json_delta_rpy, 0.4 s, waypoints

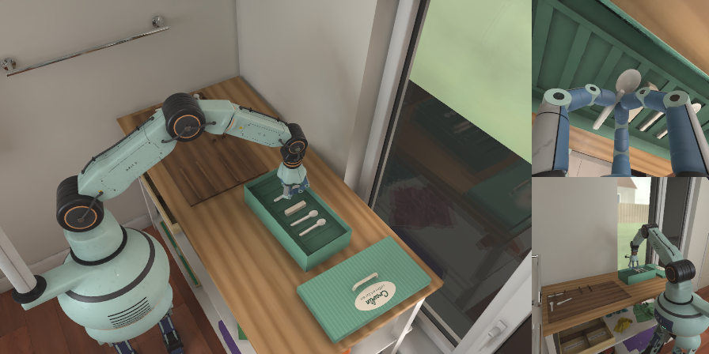R -147 -623 112, 0 -1 -100, -100 -7 0, 5, tips 0 -15 133, 7 5 131, -5 5 133. Base. Camera -956 -32 1274, 58 -35 -73, -52 -85 0

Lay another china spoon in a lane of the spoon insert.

{"arm": {"position": {"x": 0.0, "y": 0.0, "z": -8.0}, "rotation": {"roll": 0.0, "pitch": 0.1, "yaw": 0.2}, "grip": 0.00, "thumb": {"thumb_x": 0.0, "thumb_y": 6.9, "thumb_z": -4.1}, "index": {"index_x": -3.7, "index_y": -3.9, "index_z": -3.1}, "middle": {"middle_x": 2.1, "middle_y": -7.0, "middle_z": -3.1}}, "base": {"forward": 0.7, "left": 0.1, "turn_left": 0.0}}
